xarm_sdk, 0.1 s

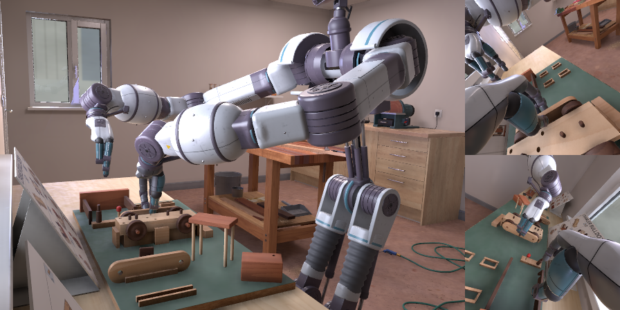R 761 -260 179, -1 2 -100, 17 98 2, 41, tips 22 16 153, 22 100 155, 9 54 93. L 671 -56 91, -1 -5 -100, 1 100 -5, 6, tips 22 -47 152, 33 -73 154, 10 -73 153. Base. Camera 1010 1079 437, -46 -87 -15, -89 46 3
right.set_servo_cartesian([761.0, -260.2, 179.1, 179.1, -0.9, 170.0])
right.set_gripper_position(295)
right.move_thumb(21.6, 15.6, 153.2)
right.move_index(21.5, 100.4, 154.7)
right.move_middle(8.8, 54.4, 92.5)
left.set_servo_cartesian([671.3, -55.7, 91.4, -177.0, -0.8, 179.1])
left.set_gripper_position(41)
left.move_thumb(21.9, -46.6, 151.5)
left.move_index(32.9, -72.7, 153.6)
left.move_middle(9.8, -72.8, 153.2)
base.move(0.0, 0.0, 0.0)

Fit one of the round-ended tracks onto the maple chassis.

right.set_servo_cartesian([761.0, -260.3, 179.1, 179.1, -0.9, 170.0])
right.set_gripper_position(294)
right.move_thumb(21.5, 15.8, 153.2)
right.move_middle(8.8, 54.6, 92.5)
left.set_servo_cartesian([671.5, -55.6, 91.7, -177.0, -0.8, 179.1])
left.set_gripper_position(0)
left.move_thumb(23.8, -67.1, 143.6)
left.move_index(31.3, -61.8, 149.6)
left.move_middle(8.4, -62.2, 148.3)
